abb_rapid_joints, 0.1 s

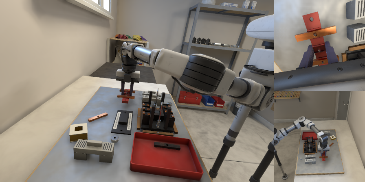R joints -35 106 88 94 74 91 30, 757 -120 73, 0 1 -100, -100 -1 0, 30. Torso joints 556. Base. Camera 706 539 364, 0 -93 -38, -99 -5 10
MoveAbsJ [-35.0,105.6,88.4,93.9,74.4,90.8,30.1], vmax, fine, tool0;
g_MoveTo 29.6;
Set_torso [555.6];
Set_base [0.0,0.0,0.0];

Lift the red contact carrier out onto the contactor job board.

MoveAbsJ [-35.1,103.7,90.3,95.1,76.5,88.6,29.6], vmax, fine, tool0;
g_MoveTo 18.2;
